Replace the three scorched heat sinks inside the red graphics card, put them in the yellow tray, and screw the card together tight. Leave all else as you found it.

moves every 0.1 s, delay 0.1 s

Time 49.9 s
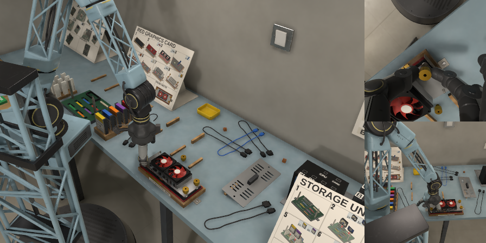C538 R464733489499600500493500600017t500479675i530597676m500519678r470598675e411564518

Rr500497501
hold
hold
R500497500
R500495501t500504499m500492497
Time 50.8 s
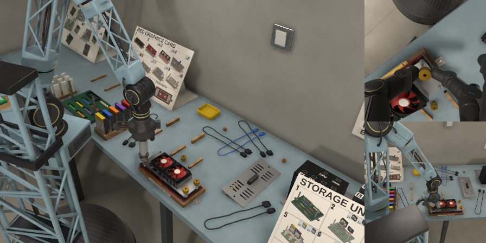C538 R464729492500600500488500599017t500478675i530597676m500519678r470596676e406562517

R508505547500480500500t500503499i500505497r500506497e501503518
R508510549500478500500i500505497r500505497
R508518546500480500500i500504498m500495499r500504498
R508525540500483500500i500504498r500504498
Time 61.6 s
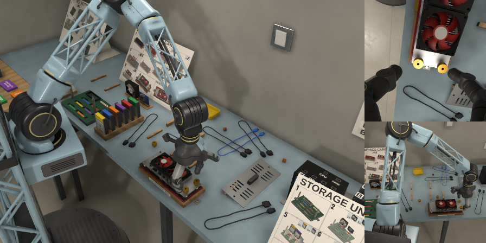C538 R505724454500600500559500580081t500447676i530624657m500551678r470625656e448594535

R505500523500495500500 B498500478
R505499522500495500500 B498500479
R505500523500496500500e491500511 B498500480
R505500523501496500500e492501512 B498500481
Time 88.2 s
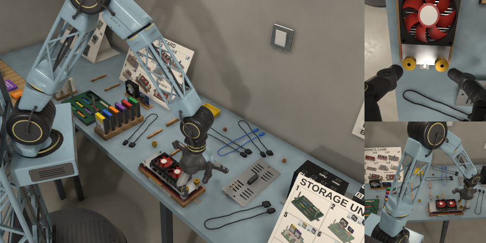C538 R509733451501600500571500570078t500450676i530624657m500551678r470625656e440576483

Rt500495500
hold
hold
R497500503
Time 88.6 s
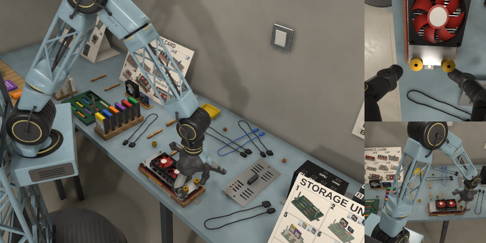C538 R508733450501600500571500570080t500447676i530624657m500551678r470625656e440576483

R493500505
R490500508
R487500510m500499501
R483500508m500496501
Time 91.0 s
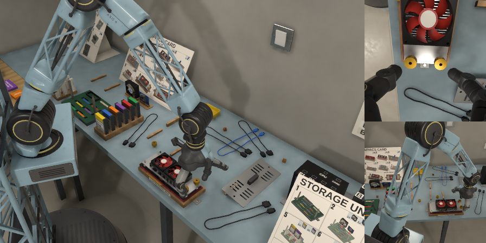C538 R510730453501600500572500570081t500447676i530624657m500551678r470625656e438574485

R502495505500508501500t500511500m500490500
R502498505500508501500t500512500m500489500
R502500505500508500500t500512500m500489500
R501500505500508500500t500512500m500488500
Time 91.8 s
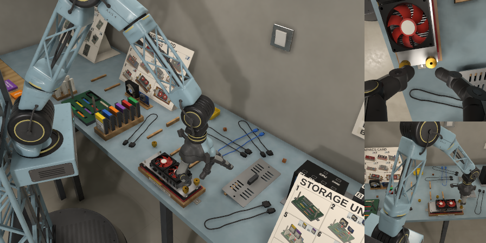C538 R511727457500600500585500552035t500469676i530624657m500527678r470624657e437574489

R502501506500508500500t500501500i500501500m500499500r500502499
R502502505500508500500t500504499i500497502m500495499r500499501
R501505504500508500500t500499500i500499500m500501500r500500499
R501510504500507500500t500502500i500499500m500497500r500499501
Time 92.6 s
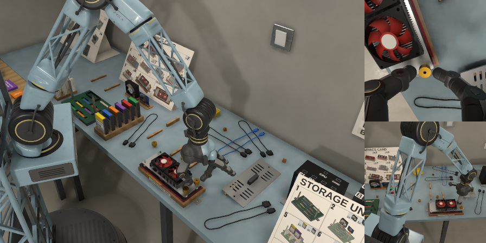C538 R512733460500600500594501535027t500473676i530624658m500523677r470624657e442577492

Rt500504500m500498501
Rt500503501m500498502
Rt500504501m500497501
Rt500501500m500499500
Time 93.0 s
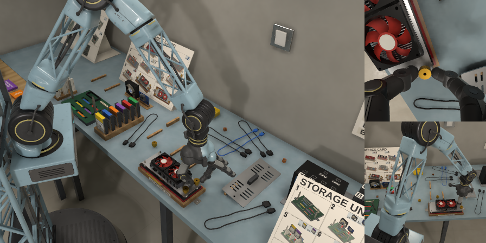C538 R513733460500600500594500535020t500477676i530624658m500520678r470624657e441577492

Rt500503499i500499500m500495498r500498502
Rt500505497i500496504m500491496r500493506
Rt500507497i500492507m500489495
R500500500500497500500i500492506r500492506
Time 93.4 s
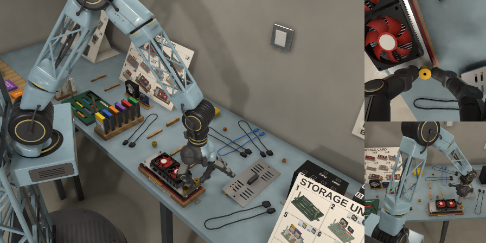C538 R513733460500600500594500535017t500478675i530619662m500519678r470619661e441577492

R500500500500483500500t500508498i500492506m500489496r500492506
R500499500500466500500i500493505r500492506e498497488
R500499500500458500500i500492505r500492505
R499499501500457500500r500492505
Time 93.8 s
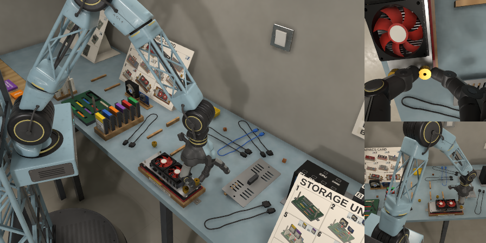C538 R513733460500600500577500564016t500479676i530610669m500518677r470611667e441577490

R499499500500457500500i500495503r500492505
R500500500500456500500i500495503r500492505
R500500500500457500500i500495503r500492504
R500499500500460500500
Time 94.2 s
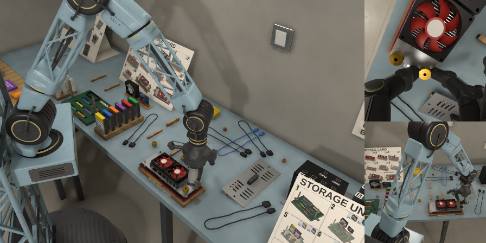C538 R512733460500600500522500597016t500479676i530603673m500518677r470601673e440575482

R500497501500475500500
R500496500500491500500r500497501
R500496500
hold
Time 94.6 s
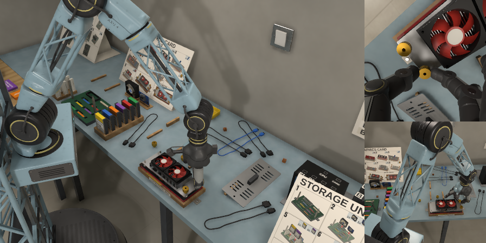C538 R512733460500600500492500600016t500478676i530601674m500518677r470595676e439575477

hold
hold
R500500500t500504499m500495499
R500502500t500499500m500499500
Rm500501500
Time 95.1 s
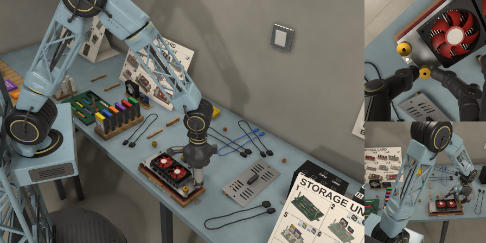C538 R512733460500600500492500600017t500478676i530601674m500518678r470595676e439575477

R500501500500503500500t500499500e501501505
R500501500500518500500t500499500m500501500
R500501501500534500500t500498500m500501500
R500500500500542500500t500496500m500504500
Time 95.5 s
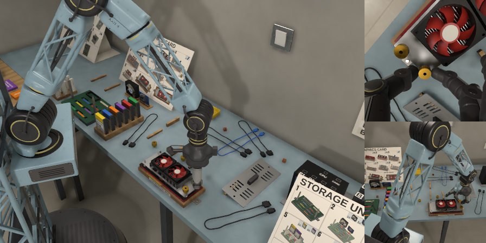C538 R512733460500600500518500598021t500476676i530601674m500520678r470595676e439575480

R500500500500543500500t500496500
R500500500500543500500i500504497r500506497
R500500500500543500500t500499500i500513491r500516492
R500500499500543500500i500515490m500501500r500517491e504504521
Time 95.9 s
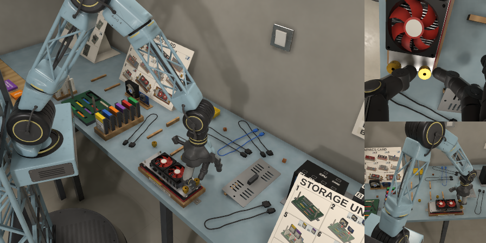C538 R513733460500600500568500574027t500473676i530603673m500523678r470598674e440576486

R499500499500541500500t500503499i500519486m500499500r500523484
R500500500500525500500t500506499m500495500
R500500500500509500500t500506500i500508493
Rt500505500m500495500
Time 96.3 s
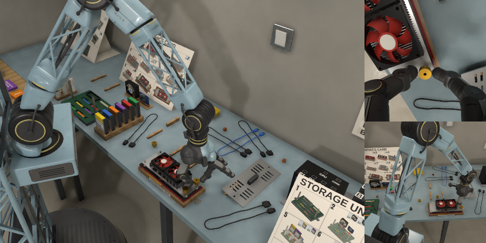C538 R512733460500600500594500534020t500477676i530623658m500520678r470624658e441577493

Rt500500499i500501499m500499500
Rt500502499i500498502m500495498r500498501
Rt500505498i500495504m500491497r500494505
Rt500507498i500493506m500490496r500493506
R500500500500497500500i500492506r500492506
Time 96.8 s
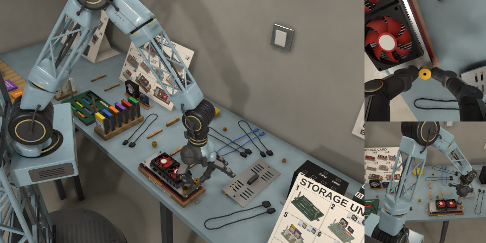C538 R513733460500600500594500535017t500478675i530621660m500518678r470621660e442577493

R500500500500482500500t500508498i500492506m500490497r500492506
R500500500500466500500i500492506r500492506
R499499500500458500500i500492505r500492505
R500499500500456500500i500492505m500490496r500492505
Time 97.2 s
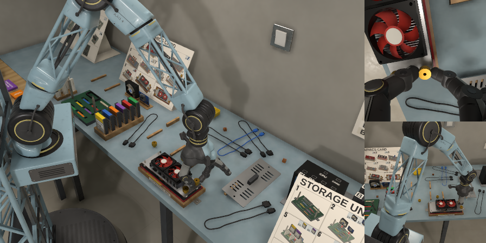C538 R513733460500600500582500557016t500478676i530613666m500518678r470612667e441577490

R500500500500456500500t500506498i500492505m500489496r500492505
R500500500500457500500i500492505r500492505e498499486
R499500501500457500500i500492504r500493504
R499500501500460500500i500493503r500496502
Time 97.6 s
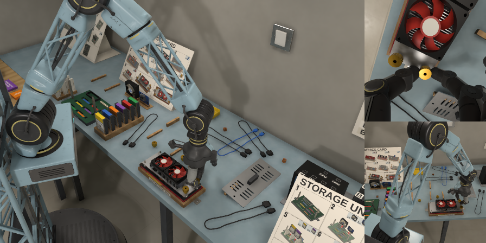C538 R512733460500600500530500595016t500479676i530603672m500518678r470602673e440576482

R500498500500475500500i500494503
R500496500500491500500
Ri500498501r500498500
hold
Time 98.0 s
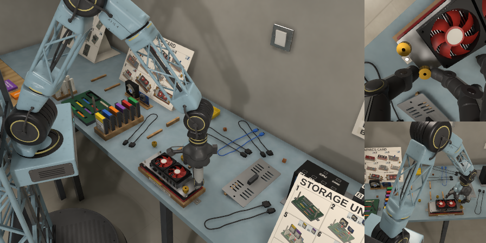C538 R512732461500600500492500600016t500479676i530595676m500518678r470598675e438575478

Rr500497501
hold
R500499500m500491497
R500497500t500505498m500492497
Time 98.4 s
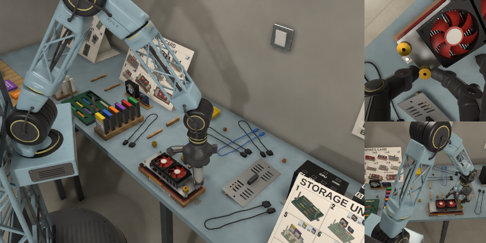C538 R512732461500600500492500600016t500479676i530594676m500518678r470595676e438575478

R501495500t500504499i500501500m500493498
R504494499i500503499m500494498r500502499
R510496496t500503499i500504498m500495498r500504498
R523506493i500505497r500506497
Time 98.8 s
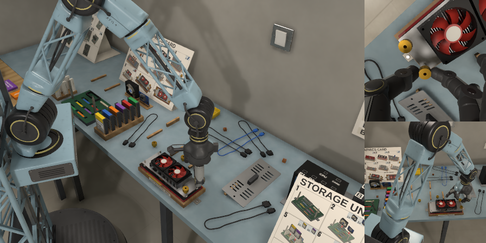C538 R513730460500600500492500600017t500478676i530596676m500518678r470595676e438574478

R533517490i500506497r500506497
R535521489i500505497m500495498r500506497
R530519491i500504498r500505498
R519516494i500504498r500504498
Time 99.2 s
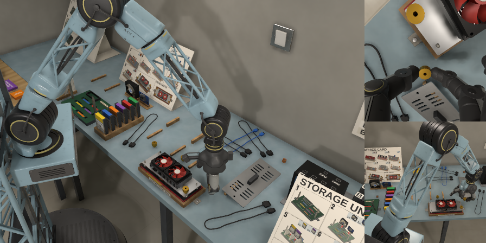C538 R528738456500600500492500600017t500478676i530603672m500519678r470604672e451584475

R510515497
R504512499t500503499i500502499r500502499
R501511500m500496499
Ri500501499r500501499
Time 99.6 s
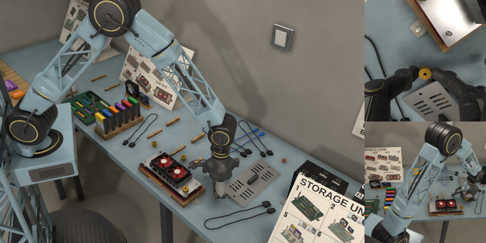C538 R531744455500600500492500600017t500478676i530606671m500519678r470607670e456588474

R500502500
hold
hold
R499499500t500501499m500498499
Rt500499500m500499500
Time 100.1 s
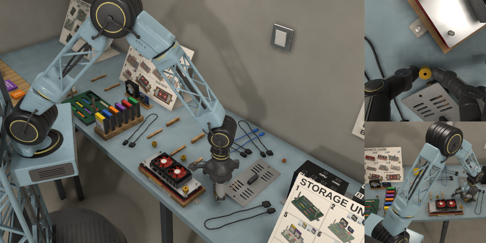C538 R531744455500600500492500600017t500478676i530607670m500519678r470607670e456588474

R500499500m500501500
R500498500t500499500
R500491500t500499500m500501500
R498483497500503500500t500501500
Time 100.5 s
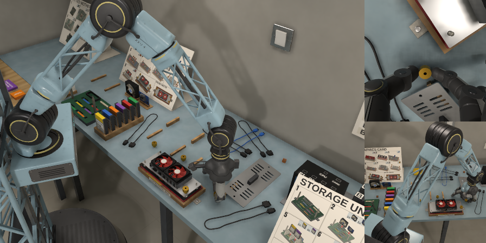C538 R530743455500600500492500600020t500477676i530607670m500520678r470607670e455587474

R493476487500515500500t500497500m500503500
R486473477500529500500i500508495m500504500r500508495e482485507
R481473474500539500500t500496500i500512492m500504500r500512492e480485510
R477476478500543500500t500498500i500513491r500513491e481486511
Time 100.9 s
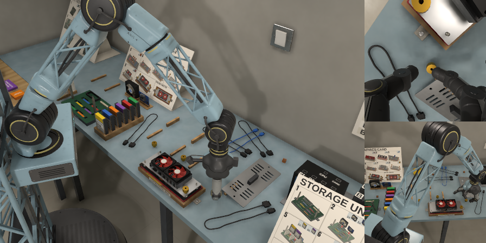C538 R526733448501600500521500598025t500475676i530611667m500523678r470611667e447581476

R475483488500545501500i500510492r500510492e482487514
R473489499500545501500i500506495r500506495e484489518
R472495508500545501500e485491522
R471497512500545500500i500502498r500502498e485491523
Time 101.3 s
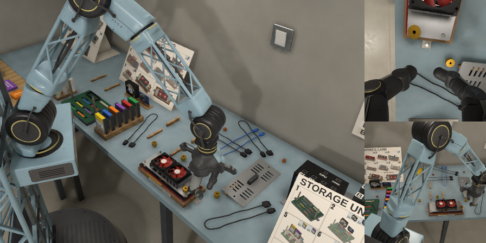C538 R516727445501600500577500563028t500473676i530623658m500525678r470623658e440576483

R472499513500542500500
R476500512500537501500
R483507508500527501500
R489514505500517501500
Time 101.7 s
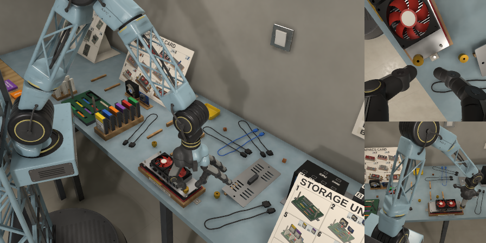C538 R506726449501600500599499515028t500473676i530624657m500525678r470624657e435573489

R495517502
R498516501500502500500t500502500m500498500
R500510500500500500500t500505500m500494500
Rt500505500
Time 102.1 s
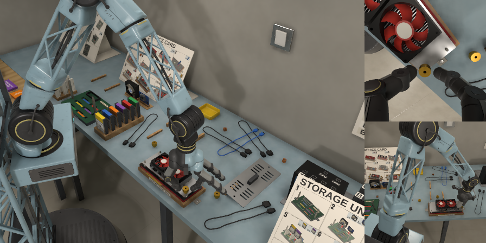C538 R503733451500600500600500499027t500474676i530624657m500524678r470624657e439575491

Rt500505500m500494500
Rt500502500m500497499
Rt500504498i500496503m500493497r500496503
Rt500507497i500493506m500489495r500493506
Ri500492506r500492506
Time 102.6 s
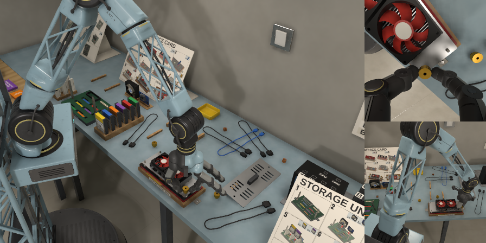C538 R503733451500600500600500499019t500477676i530623658m500519678r470623658e439575491

R500500500500497500500t500508497i500492506m500488496r500492506
R500499500500481500500i500492506m500489496r500492506
R500499501500463500500i500492505r500492505
R500499500500454500500i500492505r500492505
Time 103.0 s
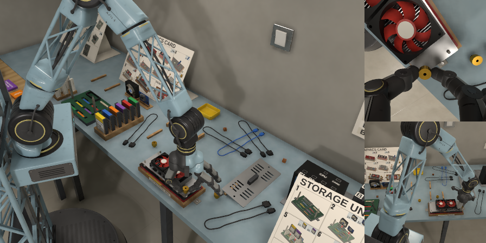C538 R503733451500600500598500518016t500479675i530612666m500518678r470612666e438575488

R500499500500453500500t500507498i500492505r500492505e495497483
R500499500500453500500i500492504r500492505
R500499501500457500500i500492504r500492504
R500497500500473500500i500493504r500491504
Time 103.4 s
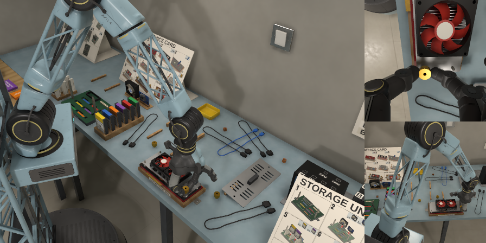C538 R503733451500600500564500577016t500479675i530602672m500518677r470602672e436573480

R500496500500490500500
R500496501i500496503r500496502
hold
hold
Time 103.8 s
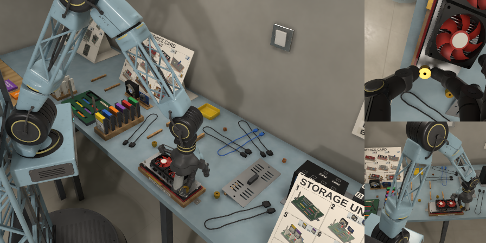C538 R503733451500600500550500586016t500478676i530596676m500518678r470595676e435573479

R500498500
Rt500506498m500492497
R500500500t500502499m500497499
R500502500t500499500m500501500
R500502500
R500501500500503500500t500499500m500501500
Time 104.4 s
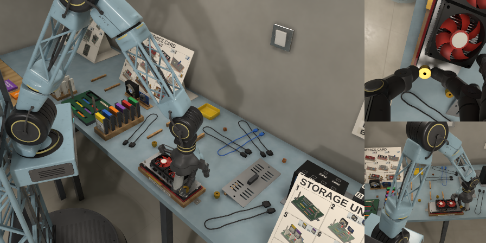C538 R503733451500600500551500586017t500478676i530595677m500518678r470594676e435573479

R500501500500519500500t500499500m500501500
R500501500500537500500t500497500m500503500
R500500500500546500500t500495500m500504500
R499500499500547500500e505504521
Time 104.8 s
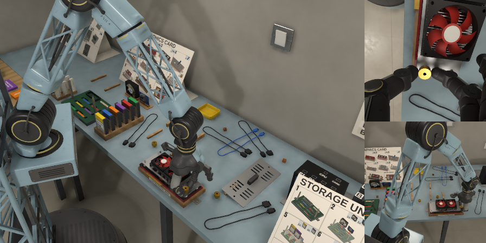C538 R503733451500600500572500569021t500476676i530595677m500520678r470594676e436574482

R499500499500547500500t500498500i500510495r500510495
R500500500500544500500t500502500i500530480m500498500r500530481
R500500500500527500500t500505500m500495500
R500500500500509500500t500505500r500518487
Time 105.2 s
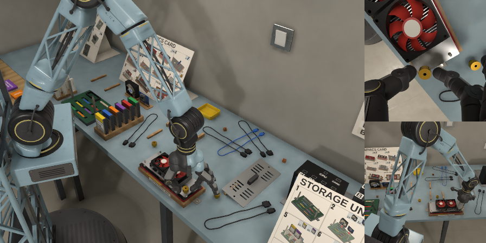C538 R503733451500600500600500502026t500473676i530615665m500522678r470614665e438576491

R500500500500501500500t500505500m500496500
Rt500501500m500499500
Rt500503499i500499501m500495498r500498502
Rt500506497i500495505m500490496r500493506
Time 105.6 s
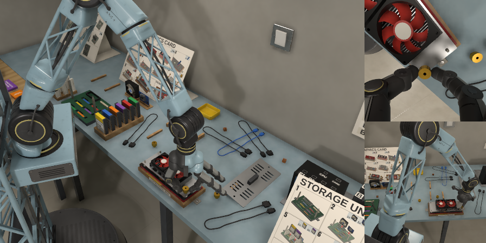C538 R503733451500600500600500499019t500477676i530625657m500519678r470625657e438576491

Rt500507497i500492507m500489496r500493506
R500500500500497500500i500492507r500492506
R500500500500480500500t500507498i500492506m500489496r500492506
R500500500500463500500i500492506r500492506
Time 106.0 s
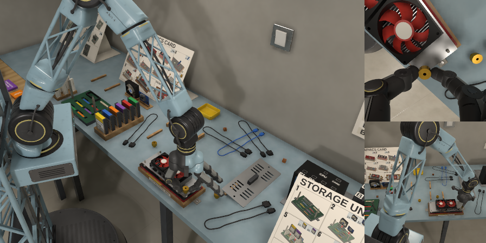C538 R503733451500600500599500511017t500478675i530615665m500518677r470615665e438575490

R500499500500455500500i500493505r500492505
R500499501500453500500i500493504r500492505e495496484
R499499501500453500500i500496502r500492505
R499500500500456500500i500496502r500492504
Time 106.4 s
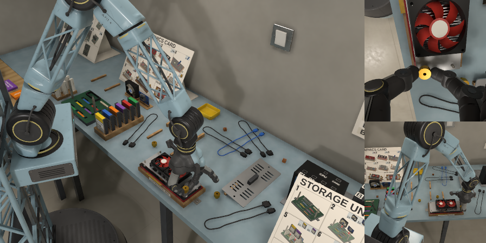C538 R503733451500600500570500571016t500478675i530606671m500518677r470605672e436574482

R500498499500473500500i500494503
R500496500500491500500i500493504r500496502
R500496501500499500500i500494503r500495502
Ri500495502
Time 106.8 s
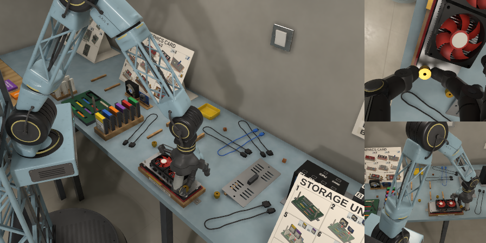C538 R503732451500600500550500586016t500478675i530600674m500518677r470598675e435573479

hold
Ri500497501
hold
R500497500t500505498m500492497
R500495499t500504499m500493498
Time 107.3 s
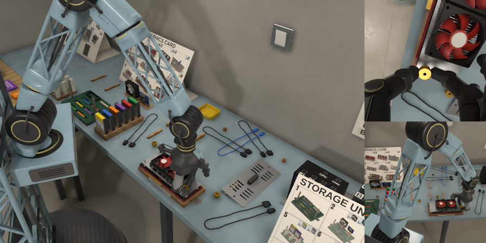C538 R503732451500600500551500586016t500478675i530595676m500518677r470595676e434573479

R501493498500503500500i500501499m500494498r500502499
R503494495500508500500t500503499i500504498r500504498
R509501487500518500500i500505498m500495499r500506497
R513511479500528500500i500506497r500506497
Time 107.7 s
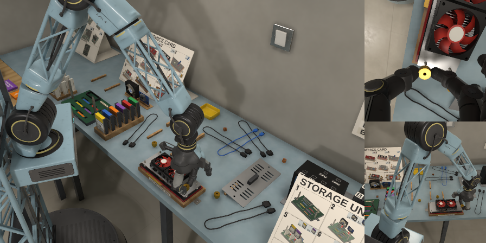C538 R504730450501600500558500582017t500478676i530597675m500518678r470597675e433572480

R517517474500534500500i500505498r500505498
R518518473500536500500t500503499i500505498r500504498
R516515476500532500500i500504498r500503498e528519503
R512514481500525500500
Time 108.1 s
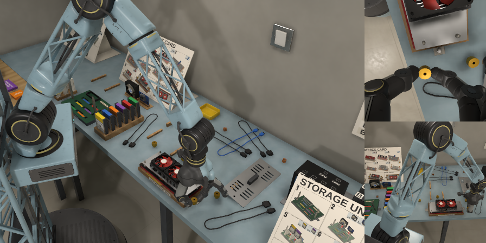C538 R512737438500600500592500539017t500478676i530605672m500518678r470604672e447581480

R507512489500515499500m500495498r500503499
R503512495500507499500i500501499
R501511498i500501499r500501499
R500510500t500502499i500503498m500496498r500501499
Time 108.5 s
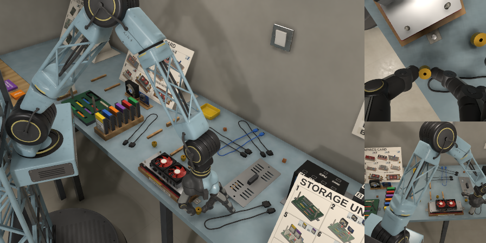C538 R514742435500600500597500525017t500478676i530606671m500518678r470607670e452584480

R499506500i500503498r500502498
Ri500503498m500496499r500503498
hold
hold
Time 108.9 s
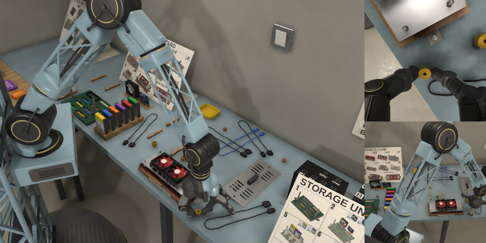C538 R514744434500600500597500525018t500478676i530609668m500519678r470609669e453586479

Rt500502500m500497499
R500499500t500501500m500499500
Rt500499500m500501500r500499500
R500498500
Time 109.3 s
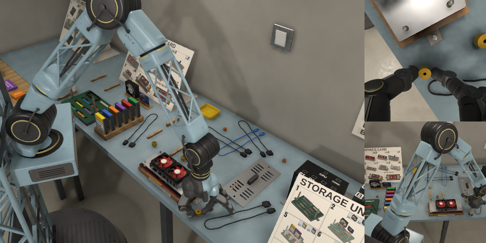C538 R514744434500600500597500526019t500477676i530610668m500519678r470609668e453585479

R500491500t500499500m500501500
R500482500t500498500m500501500r500501500
R500470501t500497500m500503500
R501463502t500495500i500506496m500506500r500507496
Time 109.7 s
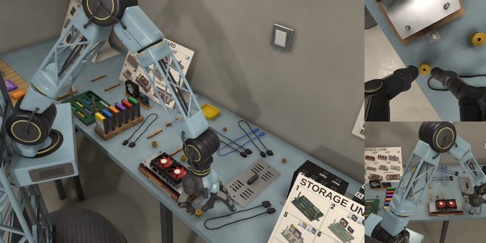C538 R514739435500600500597500525021t500476676i530610668m500520678r470609668e451584479

R503469510i500510493r500511493
R504483516t500498500i500511492r500511492
R504501512t500499500i500509493r500508493
R502511504r500505496
